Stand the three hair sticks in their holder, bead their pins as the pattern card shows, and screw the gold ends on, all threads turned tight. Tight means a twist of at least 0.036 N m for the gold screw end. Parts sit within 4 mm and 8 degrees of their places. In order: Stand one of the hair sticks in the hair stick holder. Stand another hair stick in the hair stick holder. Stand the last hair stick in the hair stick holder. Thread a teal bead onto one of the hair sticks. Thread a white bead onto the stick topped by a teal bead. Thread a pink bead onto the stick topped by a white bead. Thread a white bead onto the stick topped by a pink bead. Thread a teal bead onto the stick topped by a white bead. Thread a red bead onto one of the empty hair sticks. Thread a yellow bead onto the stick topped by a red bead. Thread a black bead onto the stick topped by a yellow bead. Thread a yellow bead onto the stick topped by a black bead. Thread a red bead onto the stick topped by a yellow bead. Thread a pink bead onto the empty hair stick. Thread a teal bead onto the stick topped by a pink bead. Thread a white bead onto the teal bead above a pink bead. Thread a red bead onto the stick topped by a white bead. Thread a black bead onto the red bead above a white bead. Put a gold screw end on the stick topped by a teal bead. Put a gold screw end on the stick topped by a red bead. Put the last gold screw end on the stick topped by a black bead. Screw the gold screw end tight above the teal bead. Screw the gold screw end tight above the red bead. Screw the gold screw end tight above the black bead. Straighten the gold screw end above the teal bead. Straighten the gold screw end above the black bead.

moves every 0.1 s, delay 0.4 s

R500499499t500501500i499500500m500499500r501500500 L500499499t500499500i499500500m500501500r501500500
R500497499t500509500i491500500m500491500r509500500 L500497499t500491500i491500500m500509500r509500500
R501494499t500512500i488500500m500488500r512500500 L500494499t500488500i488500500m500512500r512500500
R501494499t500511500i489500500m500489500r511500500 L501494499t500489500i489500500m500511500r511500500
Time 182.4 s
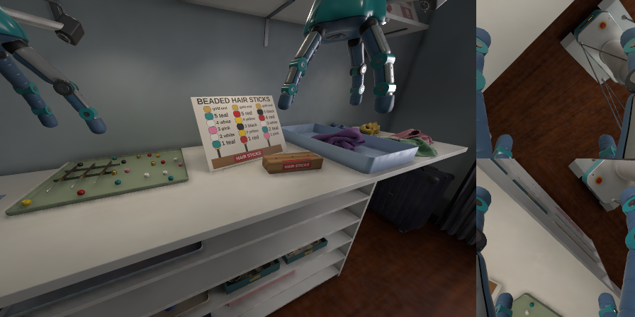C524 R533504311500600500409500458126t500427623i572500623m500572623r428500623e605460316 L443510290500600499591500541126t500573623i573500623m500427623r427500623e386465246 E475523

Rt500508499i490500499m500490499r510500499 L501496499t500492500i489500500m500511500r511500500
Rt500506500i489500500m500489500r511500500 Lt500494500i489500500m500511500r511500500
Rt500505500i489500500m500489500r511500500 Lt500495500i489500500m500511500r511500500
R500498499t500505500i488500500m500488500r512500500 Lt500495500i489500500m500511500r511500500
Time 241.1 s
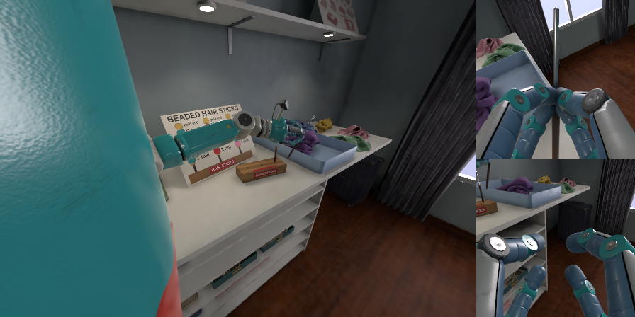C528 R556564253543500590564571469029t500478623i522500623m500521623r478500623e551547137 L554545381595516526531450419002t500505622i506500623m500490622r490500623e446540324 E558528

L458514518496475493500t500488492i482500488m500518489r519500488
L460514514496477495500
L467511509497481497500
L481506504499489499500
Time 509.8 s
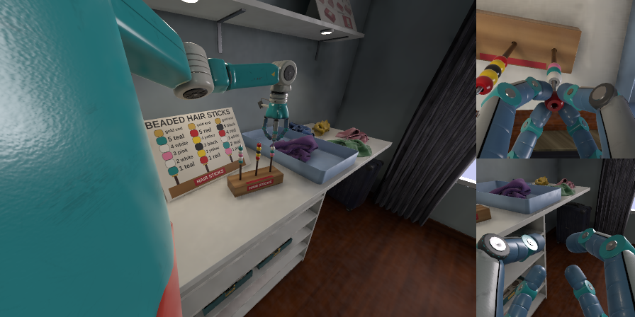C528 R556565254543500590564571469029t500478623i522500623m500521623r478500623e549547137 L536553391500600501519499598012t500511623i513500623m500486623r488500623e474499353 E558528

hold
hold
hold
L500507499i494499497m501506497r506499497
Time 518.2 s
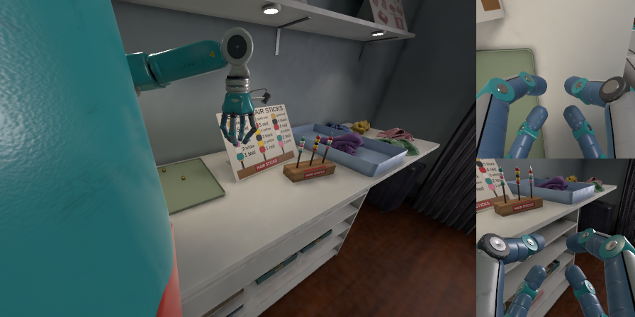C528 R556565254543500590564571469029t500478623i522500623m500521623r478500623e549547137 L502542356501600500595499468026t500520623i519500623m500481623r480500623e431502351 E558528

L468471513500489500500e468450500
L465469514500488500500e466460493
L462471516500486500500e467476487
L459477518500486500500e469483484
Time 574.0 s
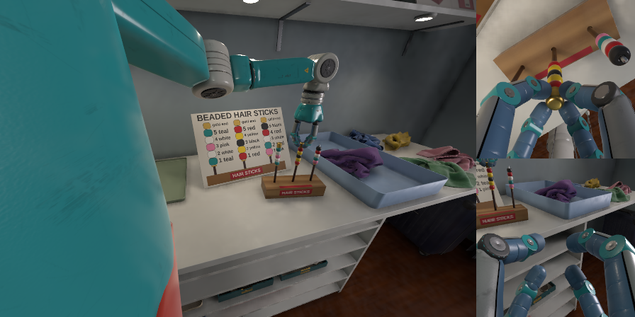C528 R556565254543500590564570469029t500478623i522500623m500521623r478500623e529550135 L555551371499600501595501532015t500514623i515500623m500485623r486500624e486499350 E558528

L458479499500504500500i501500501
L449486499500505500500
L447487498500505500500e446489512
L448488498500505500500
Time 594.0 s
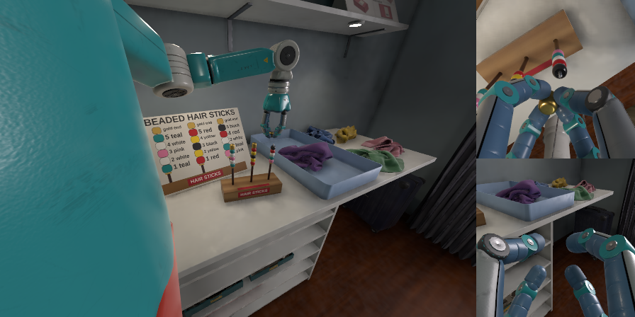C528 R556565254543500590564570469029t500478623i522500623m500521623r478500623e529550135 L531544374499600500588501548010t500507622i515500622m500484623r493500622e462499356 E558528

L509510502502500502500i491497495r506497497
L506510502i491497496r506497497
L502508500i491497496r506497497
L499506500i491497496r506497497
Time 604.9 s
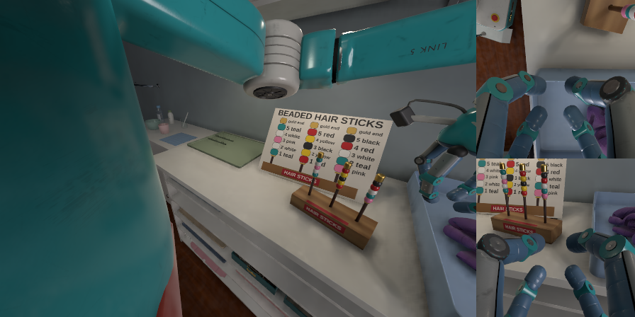C528 R556565254543500590564570469029t500478623i522500623m500521623r478500623e529550135 L580541296500600500489500599027t500520623i520500623m500480623r481500623e516496328 E558528

B498557523
B497558521
B497560516
B496561515
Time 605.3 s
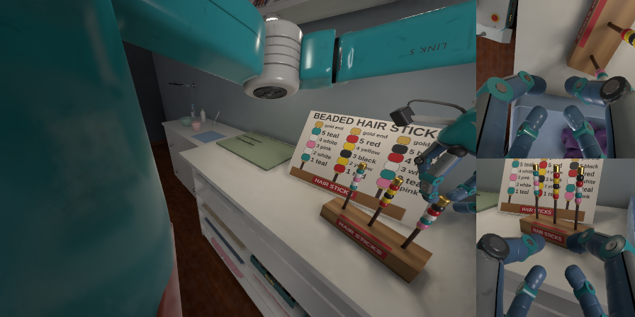C528 R556565254543500590564570469029t500478623i522500623m500521623r478500623e529550135 L580541296500600500489500599027t500520623i520500623m500480623r481500623e516496328 E558528

B496561513
B496562513
B496562517
B497562517
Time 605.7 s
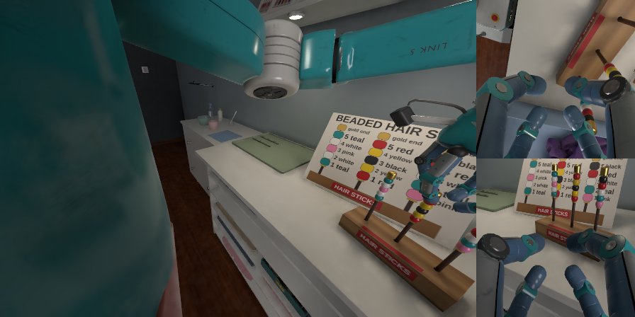C528 R556565254543500590564570469029t500478623i522500623m500521623r478500623e528550135 L580541296500600500489500599027t500520623i520500623m500480623r481500623e516496327 E558528

hold
hold
hold
hold
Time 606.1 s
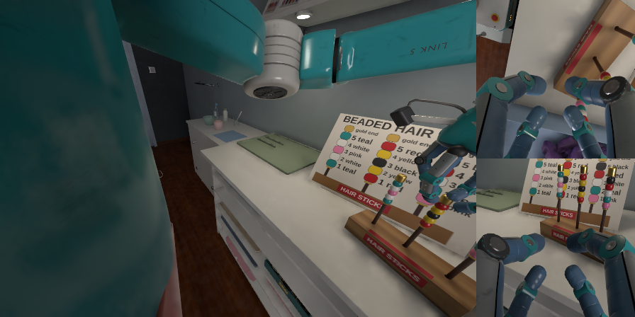C528 R556565254543500590564570469029t500478623i522500623m500521623r478500623e528550135 L580541296500600500489500599027t500520623i520500623m500480623r481500623e515496327 E558528

hold
L499498499
hold
hold
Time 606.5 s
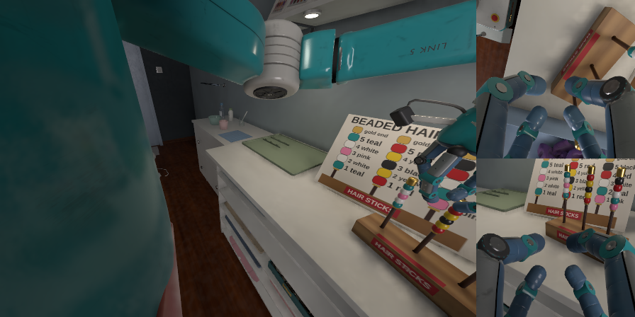C528 R556565254543500590564570469029t500478623i522500623m500521623r478500623e528550135 L580541296500600500489500599027t500520623i520500623m500480623r481500623e515496327 E558528

hold
hold
B502500500
B512500500
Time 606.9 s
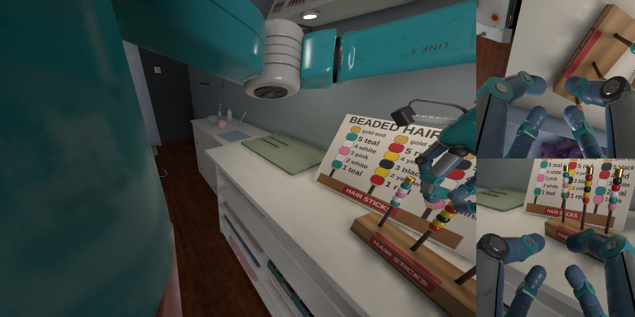C528 R556565254543500590564570469029t500478623i522500623m500521623r478500623e528550135 L580541296500600500489500599027t500520623i520500623m500480623r481500623e516496327 E558528

B527500502
B541500504
B548497486
B548497489
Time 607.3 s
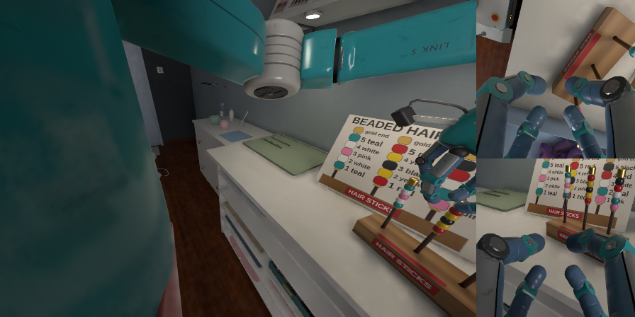C528 R556565254543500590564570469029t500478623i522500623m500521623r478500623e529550135 L581541295500600500490500599027t500520623i520500623m500480623r481500623e516496328 E558528

B540497494
B528497498
hold
hold
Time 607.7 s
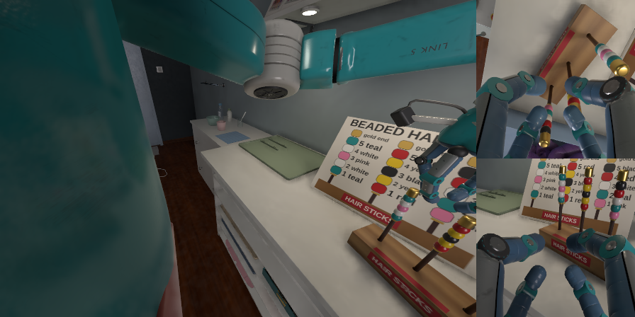C528 R556565254543500590564570469029t500478623i522500623m500521623r478500623e528550135 L580541296500600500489500599027t500520623i520500623m500480623r481500623e516496327 E558528

hold
hold
hold
hold
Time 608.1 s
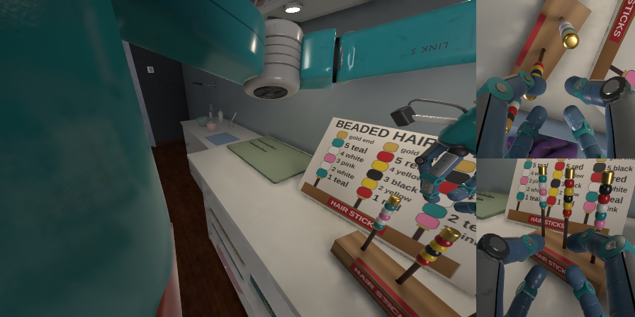C528 R555565254543500590564571469029t500478623i522500623m500521623r478500623e528550135 L580542296499600500489500599027t500520623i520500623m500480623r481500623e515496327 E558528

hold
hold
hold
hold
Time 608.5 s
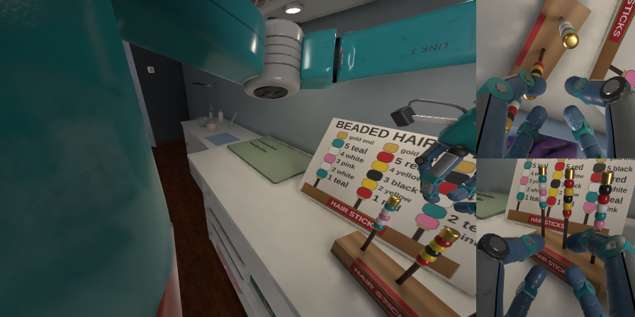C528 R556565254543500590564570469029t500478623i522500623m500521623r478500623e528550135 L580541296500600500489500599027t500520623i520500623m500480623r481500623e515496327 E558528

B498500498
B491500490
B478501475
B465502455
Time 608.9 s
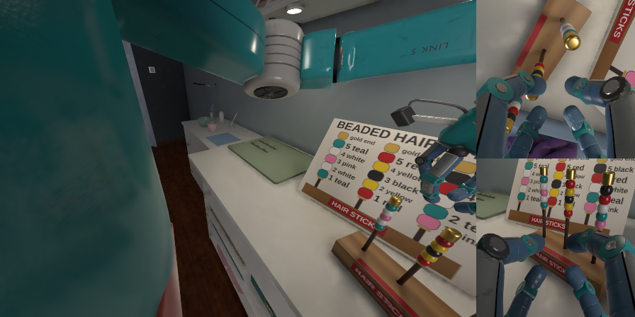C528 R556565254543500590564570469029t500478623i522500623m500521623r478500623e529550135 L580541296500600500489500599027t500520623i520500623m500480623r481500623e516496328 E558528

L497496496 B455502439
R498498498 B445502429
R500499499 L500499499 B440502419
B438502414
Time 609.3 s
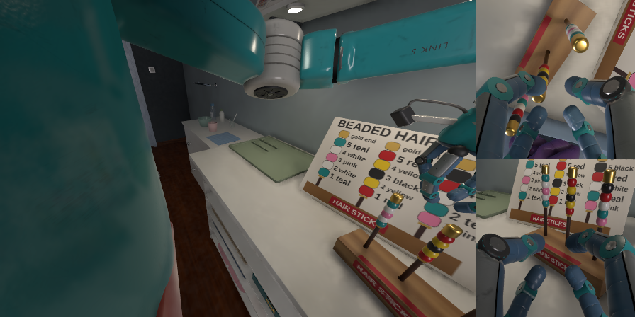C529 R555565254543500590564571469029t500478623i522500623m500521623r478500623e528550135 L580542296499600500489500599027t500520623i520500623m500480623r481500623e515496327 E558528

B440501415
R500499500 B445500418
B453499425
B465498437
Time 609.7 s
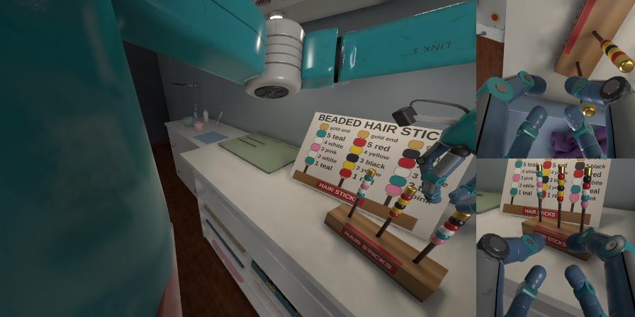C528 R556565254543500590564570469029t500478623i522500623m500521623r478500623e529550135 L581541295500600500489500599027t500520623i520500623m500480623r481500623e516496327 E558528

B478498451
R502500502 B492498469
L501500502 B503498492
R501499503 L500500503 B512499515
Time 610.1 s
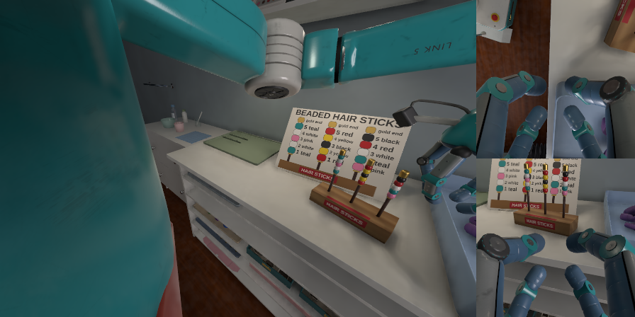C528 R556565254543500590564570469029t500478623i522500623m500521623r478500623e529550135 L581541295500600500489500599027t500520623i520500623m500480623r481500623e517496328 E558528

R500499502 B519499537
B526500558
L499499501 B532502573
R500499502 B537504582
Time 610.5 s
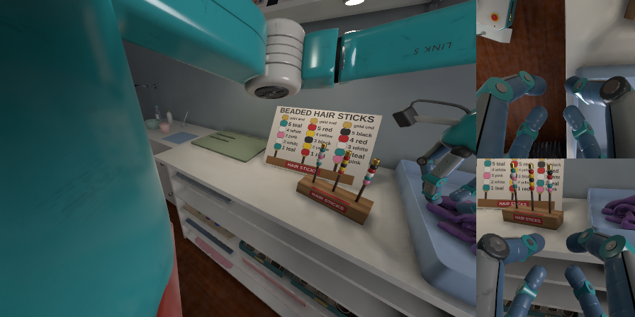C528 R556565254543500590564570469029t500478623i522500623m500521623r478500623e529550135 L581541295500600500489500599027t500520623i520500623m500480623r481500623e517496328 E558528

B540505586
L500499500 B542507585
B542510576
L499499501 B541511566
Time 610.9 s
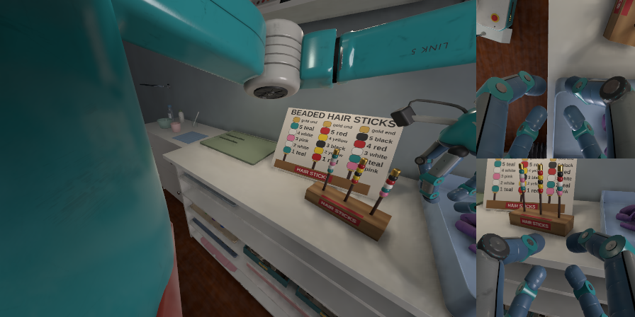C528 R556565254543500590564570469029t500478623i522500623m500521623r478500623e529550136 L580541296500600500489500599027t500520623i520500623m500480623r481500623e516496328 E558528

B537513551
B532514535
B526516523
L500498499 B519517512
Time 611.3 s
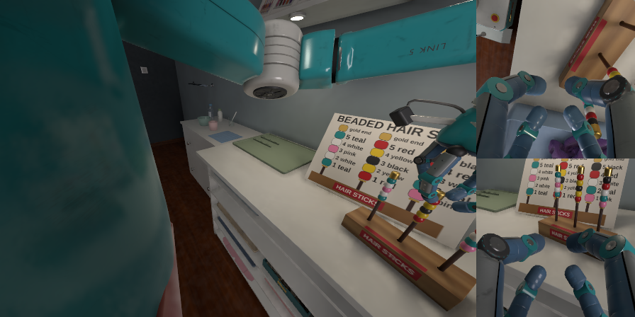C528 R556565255543500590564570469029t500478623i522500623m500521623r478500623e529550136 L580541296500600500489500599027t500520623i520500623m500480623r481500623e516496328 E558528

R500499499 L500499499 B512518500
hold
hold
hold
